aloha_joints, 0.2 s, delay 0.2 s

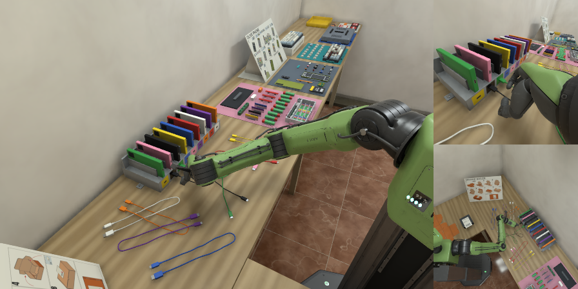R joints 4 50 96 -106 133, 402 -592 69, 32 -38 -87, -65 -75 9, 13, tips 17 27 106, 18 67 107, 6 43 74, -10 40 66. Torso joints 677. Base. Camera 646 91 789, -38 -68 -63, -86 51 -2
[0.066, 0.876, 1.670, -1.852, 2.318, 0.13, 0.017, 0.027, 0.106, 0.018, 0.067, 0.107, 0.006, 0.043, 0.074, -0.010, 0.040, 0.066, 0.677, 0.000, 0.000, 0.000]

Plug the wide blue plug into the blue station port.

[0.066, 0.875, 1.674, -1.850, 2.314, 0.13, 0.016, 0.027, 0.106, 0.018, 0.067, 0.107, 0.006, 0.043, 0.074, -0.010, 0.040, 0.066, 0.677, 0.000, 0.000, 0.206]
